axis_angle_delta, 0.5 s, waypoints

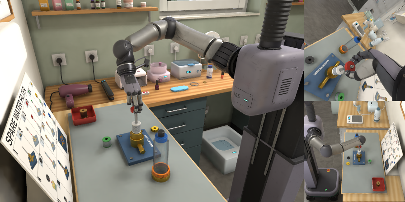R 463 -125 181, 0 0 -100, 7 100 0, 27, tips 13 19 104, 20 58 105, 6 59 105, -9 36 47. Base. Camera 652 501 533, -33 -83 -45, -93 37 -1

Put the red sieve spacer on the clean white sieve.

position: 0.1 0.0 -1.4; rotation: 0.04 1.00 -0.02 0.4; gripper: 1.3; thumb: 0.2 1.9 -0.5; index: -0.1 -1.0 -0.2; middle: 0.0 -1.0 -0.3; ring: 0.0 0.0 0.1
base: 0.0 0.0 0.0
